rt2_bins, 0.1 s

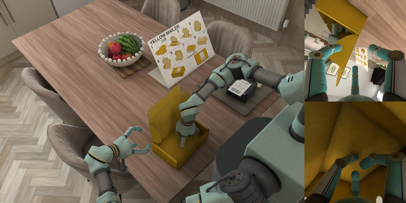R 448 21 16, 6 9 -99, -99 -9 -7, 11, tips 0 2 145, 17 10 108, -16 10 108. L 513 223 159, 7 -84 -53, 46 50 -74, 77, tips 0 46 146, 40 -23 146, -40 -23 147. Base. Camera -47 526 1127, 54 -38 -75, -66 -75 -9

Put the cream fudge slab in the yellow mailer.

0 128 128 128 128 128 128 207 128 128 128 128 128 128 128 128 128 122 127 123 128 137 133 114 128 131 128 130 127 128 125 126 129 128 128 128
